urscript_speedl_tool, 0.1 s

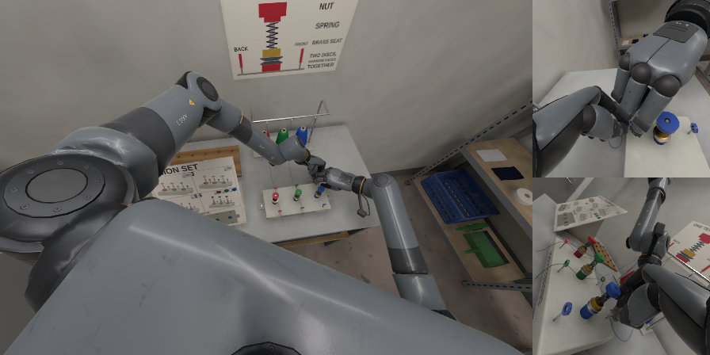R 221 657 324, -32 88 34, -81 -44 39, 5, tips 17 31 123, 25 62 125, 6 44 75, -13 40 67. L 213 688 357, 13 91 -39, -82 -12 -56, 0, tips 16 -44 123, 24 -53 125, 6 -44 69, -13 -41 61. Base. Head 22 62. Camera 741, 0 88 47, 100 0 0

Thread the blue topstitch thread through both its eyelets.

speedl(in_tool([0.003, -0.011, 0.052, 0.00, 0.00, 0.00]), a=5) # right
rq_move(241) # right
set_thumb([0.000, 0.000, 0.000]) # right
set_index([0.000, 0.000, 0.000]) # right
set_middle([0.000, 0.000, 0.000]) # right
set_ring([0.000, 0.000, 0.000]) # right
speedl(in_tool([0.000, 0.000, 0.000, 0.00, 0.00, 0.00]), a=5) # left
rq_move(255) # left
set_thumb([0.000, 0.000, 0.000]) # left
set_index([0.000, 0.000, 0.000]) # left
set_middle([0.000, 0.000, 0.000]) # left
set_ring([0.000, 0.000, 0.000]) # left
set_base([0.000, 0.000, 0.00])
set_head([0.00, 0.00])
